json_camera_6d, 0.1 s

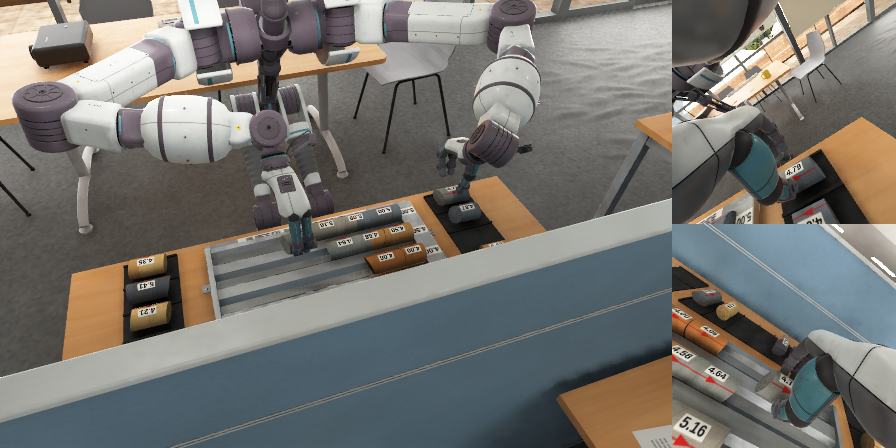R -85 33 1056, 4 79 62, 31 58 -76, 41, tips 21 28 153, 30 89 154, 6 89 154. L 321 -123 1233, -3 64 77, 30 74 -60, 49, tips 21 -23 153, 30 -92 154, 5 -92 155. Base. Camera 873, -1 -71 -71
{"right": {"position": [-0.085, 0.033, 1.056], "rotation": [0.951, -0.219, 0.218, 0.306, 0.579, -0.756], "gripper": 0.041, "thumb": [0.021, 0.028, 0.153], "index": [0.030, 0.089, 0.154], "middle": [0.006, 0.089, 0.154]}, "left": {"position": [0.321, -0.123, 1.233], "rotation": [0.955, -0.213, 0.208, 0.297, 0.741, -0.602], "gripper": 0.049, "thumb": [0.021, -0.023, 0.153], "index": [0.030, -0.092, 0.154], "middle": [0.005, -0.092, 0.155]}, "base": [0.000, 0.000, 0.000]}

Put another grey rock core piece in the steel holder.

{"right": {"position": [-0.074, 0.027, 1.069], "rotation": [0.951, -0.220, 0.219, 0.308, 0.583, -0.752], "gripper": 0.026, "thumb": [0.024, 0.056, 0.145], "index": [0.029, 0.070, 0.150], "middle": [0.006, 0.080, 0.151]}, "left": {"position": [0.321, -0.123, 1.233], "rotation": [0.955, -0.213, 0.208, 0.297, 0.740, -0.603], "gripper": 0.049, "thumb": [0.022, -0.023, 0.153], "index": [0.030, -0.092, 0.154], "middle": [0.005, -0.092, 0.155]}, "base": [0.000, 0.000, 0.000]}
